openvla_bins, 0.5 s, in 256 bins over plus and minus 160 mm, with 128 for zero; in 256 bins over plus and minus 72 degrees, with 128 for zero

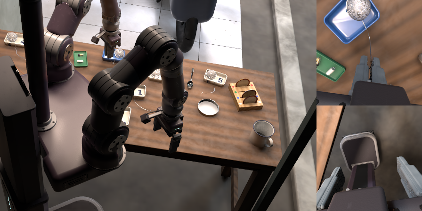R 23 112 1604, -13 66 74, 50 69 -52, 94. L -216 -227 2052, -12 65 75, 60 65 -46, 9. Base. Camera 2302, 12 -65 -75

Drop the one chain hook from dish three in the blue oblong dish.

128 128 128 128 128 128 255 127 73 138 121 165 171 23 128 128 128
